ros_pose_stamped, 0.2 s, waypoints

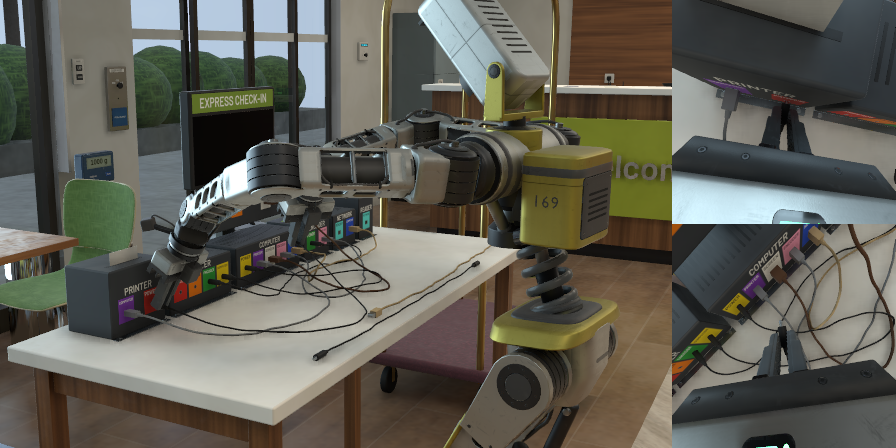R 527 42 117, 46 -21 -86, -42 -91 0, 11. L 577 395 51, 48 7 -87, 14 -99 0, 10. Base. Camera -655 1471 523, 59 -78 -20, -80 -60 0
right_pose: {position: {x: 0.5272, y: 0.0422, z: 0.1172}, orientation: {x: 0.943, y: -0.208, z: 0.255, w: 0.054}}
right_gripper: {position: 0.0106}
left_pose: {position: {x: 0.5774, y: 0.3953, z: 0.0513}, orientation: {x: -0.965, y: -0.070, z: -0.251, w: 0.019}}
left_gripper: {position: 0.0102}
base: {forward: 0.0000, left: 0.0000, turn_left: 0.000}

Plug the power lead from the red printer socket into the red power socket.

right_pose: {position: {x: 0.5292, y: 0.0426, z: 0.1151}, orientation: {x: 0.943, y: -0.208, z: 0.253, w: 0.056}}
right_gripper: {position: 0.0000}
left_pose: {position: {x: 0.5845, y: 0.3971, z: 0.0532}, orientation: {x: -0.962, y: -0.065, z: -0.266, w: 0.018}}
left_gripper: {position: 0.0002}
